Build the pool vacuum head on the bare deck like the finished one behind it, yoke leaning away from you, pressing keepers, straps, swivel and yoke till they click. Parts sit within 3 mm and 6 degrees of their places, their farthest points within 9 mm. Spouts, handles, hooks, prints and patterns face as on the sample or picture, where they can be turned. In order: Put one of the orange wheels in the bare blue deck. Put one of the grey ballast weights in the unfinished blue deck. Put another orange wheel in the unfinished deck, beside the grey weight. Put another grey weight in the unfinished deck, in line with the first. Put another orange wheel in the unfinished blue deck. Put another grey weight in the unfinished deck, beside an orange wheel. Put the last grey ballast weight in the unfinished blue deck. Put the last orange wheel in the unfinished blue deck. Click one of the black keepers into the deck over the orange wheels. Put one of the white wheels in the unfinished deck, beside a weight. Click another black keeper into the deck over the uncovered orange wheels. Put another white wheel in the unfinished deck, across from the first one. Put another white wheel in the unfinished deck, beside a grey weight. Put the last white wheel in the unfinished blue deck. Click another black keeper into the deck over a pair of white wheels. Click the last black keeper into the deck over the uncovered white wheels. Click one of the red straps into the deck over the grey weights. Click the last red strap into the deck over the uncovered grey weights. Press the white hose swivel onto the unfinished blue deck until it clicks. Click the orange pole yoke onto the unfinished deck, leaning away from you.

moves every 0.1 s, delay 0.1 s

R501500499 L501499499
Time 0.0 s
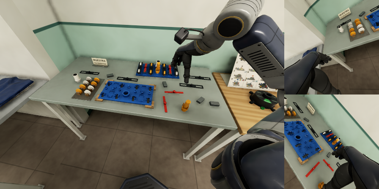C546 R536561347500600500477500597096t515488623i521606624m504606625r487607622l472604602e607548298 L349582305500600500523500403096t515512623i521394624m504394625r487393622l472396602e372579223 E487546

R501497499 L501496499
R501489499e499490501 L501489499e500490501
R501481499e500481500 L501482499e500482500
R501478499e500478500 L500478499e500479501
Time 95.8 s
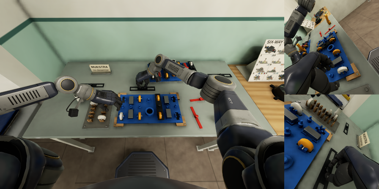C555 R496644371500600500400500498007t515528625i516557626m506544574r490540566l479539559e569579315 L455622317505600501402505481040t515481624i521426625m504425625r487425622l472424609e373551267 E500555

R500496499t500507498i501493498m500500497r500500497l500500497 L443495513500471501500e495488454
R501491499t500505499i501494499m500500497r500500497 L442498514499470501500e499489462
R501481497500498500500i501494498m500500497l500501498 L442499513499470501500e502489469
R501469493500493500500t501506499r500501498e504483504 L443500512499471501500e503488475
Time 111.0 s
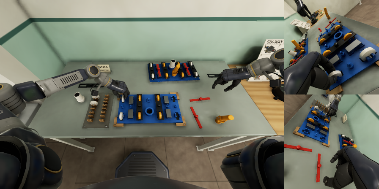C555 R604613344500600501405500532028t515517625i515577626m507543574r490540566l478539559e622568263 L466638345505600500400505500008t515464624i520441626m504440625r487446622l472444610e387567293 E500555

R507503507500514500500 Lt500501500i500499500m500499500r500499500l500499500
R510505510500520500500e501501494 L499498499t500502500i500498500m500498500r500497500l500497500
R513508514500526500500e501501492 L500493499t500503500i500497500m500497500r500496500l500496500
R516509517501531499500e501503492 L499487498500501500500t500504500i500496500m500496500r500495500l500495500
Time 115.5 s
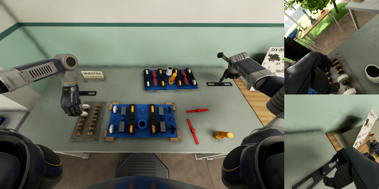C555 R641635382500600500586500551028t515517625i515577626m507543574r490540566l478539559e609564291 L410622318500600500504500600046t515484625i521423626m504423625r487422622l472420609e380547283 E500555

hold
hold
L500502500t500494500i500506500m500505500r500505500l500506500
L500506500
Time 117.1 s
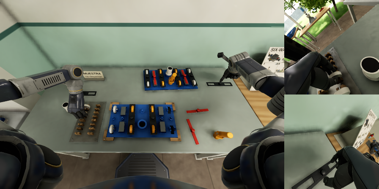C555 R641634382500600500586500551028t515517625i515577626m507543574r490540566l478539559e609564291 L410637318500600500504500600011t515469625i521443627m504443626r487442622l472441609e380555285 E500555

Lt501481495i499513496m501503498
L500499500t502475492i499516495m501505497
L500495499i498516494
L501488499
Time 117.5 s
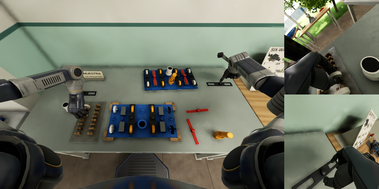C555 R641634382500600500586500551028t515517625i515577626m507543574r490540566l478539559e609564291 L410637318500600500504500600009t515467624i522443627m504443626r487451622l472449609e380555285 E500555

L505477499501499500500t502478492i498518493m500507497
L511469500501496500500e502485502
L528470501500490500500e505489507
L545476502499484500500e510495515
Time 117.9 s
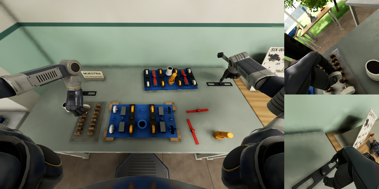C555 R641634382500600500586500551028t515517625i515577626m507543574r490540566l478539559e609564291 L413628318500600500501499600008t515467625i520443627m504443626r487451622l472449609e380551285 E500555

L555485503499480500500e512501518
L560492502500479500500e515506521
L562497502500479499500e515508520
L561499502500478499500e516510520
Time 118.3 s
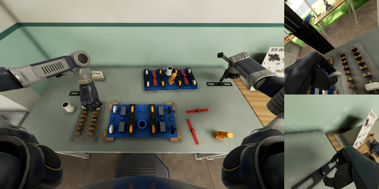C555 R641634382500600500586500551028t515517625i515577626m507543574r490540566l478539559e609564291 L436620319500600499474500596008t515467625i520443627m504443626r487451622l472449609e385550291 E500555

L561500502500478499500e518508520
L561501502500478499500e518507519
L561500503500478499500e519506518
L561500503500478499500e522504519
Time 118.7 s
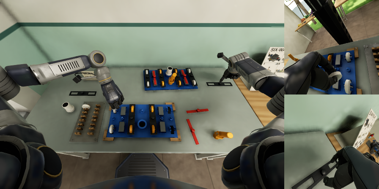C555 R641635382500600500586500551028t515517625i515577626m507543574r490540566l478539559e609564291 L463621321500600499444501583008t515467625i520443627m504443626r487451622l472449609e392554300 E500555

L561501503500478499500e525505520
L561500503501477499500e527501519
L561500503501477499500e530498519
L561500503501478498500e535495519
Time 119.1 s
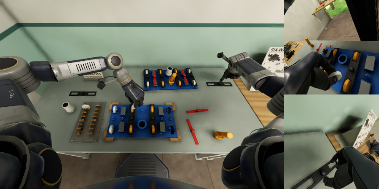C555 R641634382500600500586500551028t515517625i515577626m507543574r490540566l478539559e609564291 L490620323501600498419502559008t515467625i520443627m504443626r487451622l472449609e403554309 E500555

L561501503501478498500e538492518
L560502503501478499500e541490516
L559504504501478499500e546487514
L556509503501480499500e549488511
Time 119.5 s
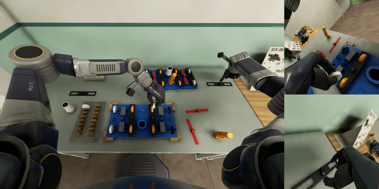C555 R641634382500600500586500551028t515517625i515577626m507543574r490540566l478539559e609564291 L514620324502600498406502533008t515467624i520443627m504443626r487451622l472449609e420550317 E500555

L544515503501484499500e542492507
L529520502501489499500e533500504
L513519501501494499500
L503514500
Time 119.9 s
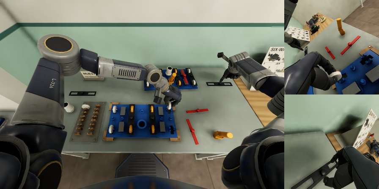C555 R640634382500600500586500551028t515517625i515577626m507543574r490540566l478539559e608564291 L536625325503600499400503507008t515467624i520443627m504443626r487451622l472449609e438546320 E500555

L499507500
hold
hold
hold
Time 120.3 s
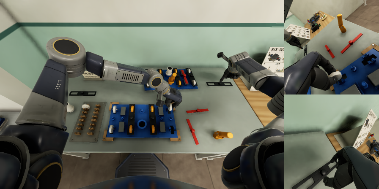C555 R640634382500600500586500551028t515517625i515577626m507543574r490540566l478539559e609564291 L538630326503600499400503504008t515467624i520443627m504443626r487451622l472449609e440548320 E500555

L499499499501499499500
L499499499501497499500
L499500499500496499500
L500502498
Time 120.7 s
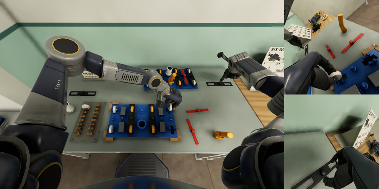C555 R640634382500600500586500551028t515517625i515577626m507543574r490540566l478539559e609564291 L538631326504600500400504502008t515467624i520443627m504443626r487451622l472449609e440547320 E500555

L499504499
L499505499
L499505499
L499504498
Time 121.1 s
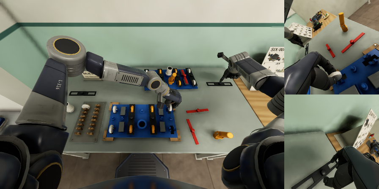C555 R640634382500600500586500551028t515517625i515577626m507543574r490540566l478539559e609564291 L538632326505600500400505500008t515467624i520443627m504443626r487451622l472449609e441548320 E500555

L499504499
L499504499
L499504499
L499504499
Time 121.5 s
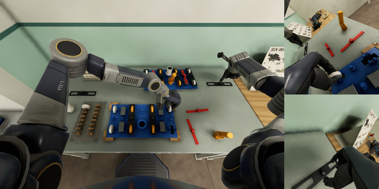C555 R640634382500600500586500551028t515517625i515577626m507543574r490540566l478539559e609564291 L538635326505600500400505500008t515467624i520443627m504443626r487451622l472449609e441549321 E500555

L499504499
L499504499
L499504498
L499504498
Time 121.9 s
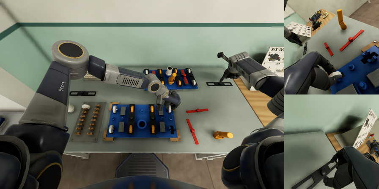C555 R640634382500600500586500551028t515517625i515577626m507543574r490540566l478539559e609564291 L538637326505600500400505500008t515467625i520443627m504443626r487451622l472449609e441551321 E500555

L499503499
hold
L499501499
hold
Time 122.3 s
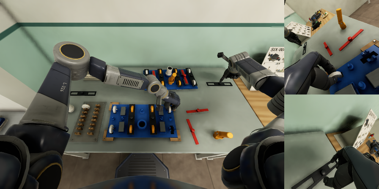C555 R640634382500600500586500551028t515517625i515577626m507543574r490540566l478539559e609564291 L538638326505600500400505500008t515467624i520443627m504443626r487451622l472449609e441552321 E500555

Lt504479492i500517493m500507496
hold
Re498501503 Le494517500
Le487531499
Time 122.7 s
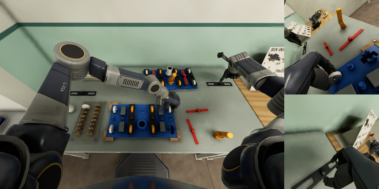C555 R640634382500600500586500551028t515517625i515577626m507543574r490540566l478539559e609564291 L538638326505600500400505500008t515467624i522444627m504443625r487451622l472449609e441552321 E500555

Lt503478492i498515494e486537497
Le488539495
Le491539493
Le494539491
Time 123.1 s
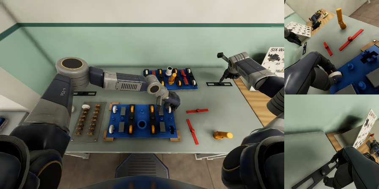C555 R640635382500600500586500551028t515517625i515577626m507543574r490540566l478539559e609564291 L538638326505600500400505500008t515467624i523444627m503443625r487451622l472449609e436566320 E500555

L499500499e497540489
Le499541486
Lt502489497i498508498m500504499e501533487
L499499499t501500500i499500500m500501500e501519492
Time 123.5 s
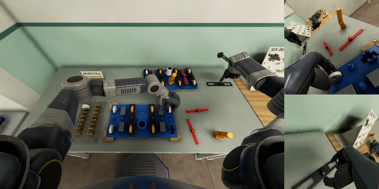C555 R640634382500600500586500551028t515517625i515577626m507543574r490540566l478539559e609564291 L538638326505600500400505500008t515467624i523444627m503443625r487451622l472449609e434583315 E500555

L499498498t500502500i500499500m500499500r500498500l500498500e501509496
Lt500502499i501498499m500497499r500497500l500497500
Lt500503499i501497499m500496499r500495500l500495500
Lt500506500i500487500m500492500r500488500l499490500
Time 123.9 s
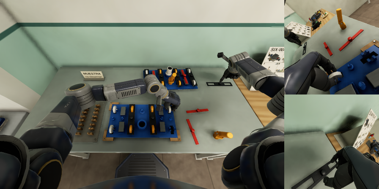C555 R640634382500600500586500551028t515517625i515577626m507543574r490540566l478539559e609564291 L538638325505600500400505500013t516470624i523442627m503441625r487449622l472448609e434588313 E500555

L499496499t500514500i499482499m500485500r500479500l499482501
L499492499t500509500i498487499m500488500l499484501
L498485499i498495499m501493500r500489500l500489500
L496477499501499500500r500495500l501493499
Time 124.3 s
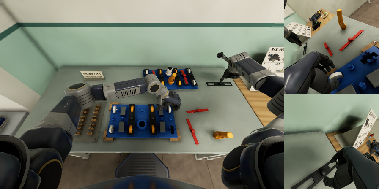C555 R640634382500600500586500551028t515517625i515577626m507543574r490540566l478539559e609564291 L538636325505600500400505500039t516481624i522426626m503427625r487430622l471431610e434587313 E500555

L486473500501496500500
L471473500500490500500l501497500e472489499
L459480500500486500500e461492493
L452490500500484500500e457498486
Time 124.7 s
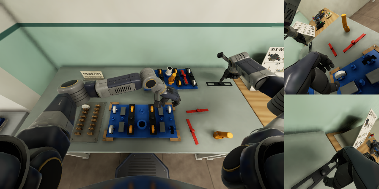C555 R640635382500600500586500551028t515517625i515577626m507543574r490540566l478539559e608564291 L532625326505600501400505492040t516481624i521425626m504426625r487425622l472424609e427583313 E500555

L455497500499485500500
L463499500499487501500
L473500500500491501500
L483500500500495501500
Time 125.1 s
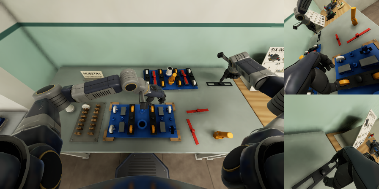C555 R641634382500600500586500551028t515517625i515577626m507543574r490540566l478539559e609564291 L513623326504600502405504470040t516481624i521425626m504426625r487425622l473423609e410584306 E500555

L491500499500497501500
L496500499
L498500499500500500500
hold
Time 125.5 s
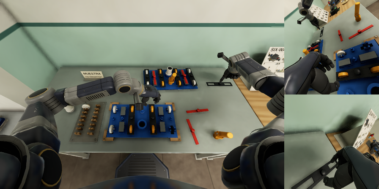C555 R641634382500600500586500551028t515517625i515577626m507543574r490540566l478539559e609564291 L508623326503600502407504465040t516481624i521425625m504426625r487425622l473423609e406585304 E500555

hold
L496496499500499500500
L490493499500497500500
L479492500500493500500
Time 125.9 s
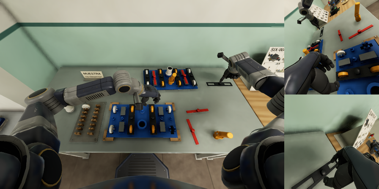C555 R641634382500600500586500551028t515517625i515577626m507543574r490540566l478539559e609564291 L508623326503600502407504464040t516481624i521425626m504426625r487425622l473423609e405584303 E500555

L466493501500488500500e475498481
L454495500500484500500e467499471
L445497501500481501500e464501462
L440499501499480501500e465503455
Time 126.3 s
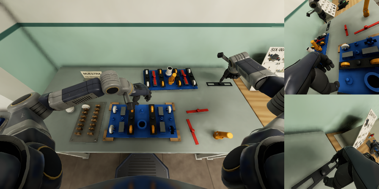C555 R641634382500600500586500551028t515517625i515577626m507543574r490540566l478539559e609564291 L494620327503600502414504449040t516481624i521425625m504426625r487425622l473423609e395584294 E500555

L439499501499479500500e468502450
L439500501499479501500e472501448
L439500501499479501500e479499448
L439500501499479501500e484499449
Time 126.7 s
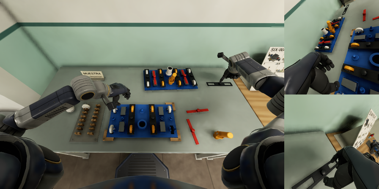C555 R641634382500600500586500551028t515517625i515577626m507543574r490540566l478539559e609564291 L467619328502600502435503424040t516481624i521425625m504426625r487425622l473423609e381585272 E500555

L439500502499479501500e488499451
L439500502499479501500e492497455
L439501502499479501500e496497459
L441502501499480500500e500499464
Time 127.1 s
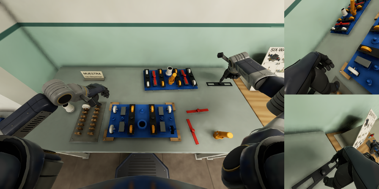C555 R641634382500600500586500551028t515517625i515577626m507543574r490540566l478539559e609564291 L440620329501600501462501407040t516481624i521425625m504426625r487425622l473423609e375585250 E500555

L444505501499481500500e502500470
L454509501500484501500e504503478
L466513501500488501500e505506486
L482514500e504506493
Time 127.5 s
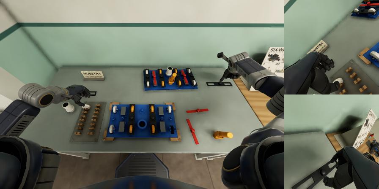C555 R641634382500600500586500551028t515517625i515577626m507543574r490540566l478539559e609564292 L418622330501600500488500401040t516481624i521425626m504426625r487425622l473423609e376585235 E500555

L495512499500498500500
L500507499
hold
hold
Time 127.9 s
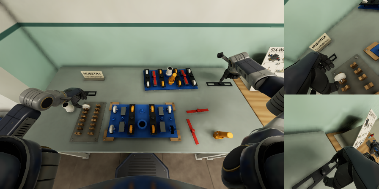C555 R641634382500600500586500551028t515517625i515577626m507543574r490540566l478539559e609564291 L412627330501600500496500400040t516481624i521425625m504426625r487425622l473423609e378588232 E500555

hold
L500501499t499496500i500505500m500504500r500506500l500504500
L499504500500500501500
L499509500t500496500i500505500m500504500r500506500l500504500
L500513499t500497500i500506500m500504500r500506500l500505500
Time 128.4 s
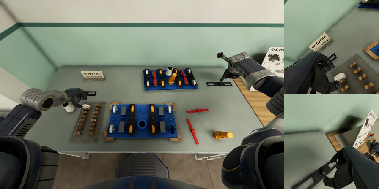C555 R641634382500600500586500551028t515517625i515577626m507543574r490540566l478539559e609564292 L412628330500600500496500400034t515478624i521429626m504429625r487430622l472426609e378588233 E500555

L500514499t500497500i500505500m500504500r500506500
L499514499t500497500i500506500m500504500r500506500l500505500
L499512499t500497500i500506500m500504500r500506500l500505500
L500509499t500497500i500506499m500504500r500506500l500505500
